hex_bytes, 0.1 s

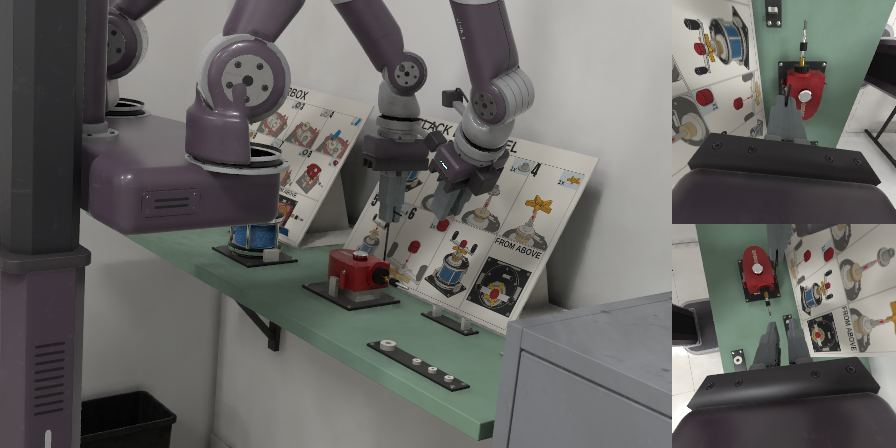R 187 320 1461, -17 79 58, 82 -22 53, 16. L 116 370 1600, 0 100 0, -90 0 -44, 2. Base. Camera 511, 2 24 97, 100 -8 0

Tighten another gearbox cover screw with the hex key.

800800800800800800D418038088017FF7FDAA6FFF800800800
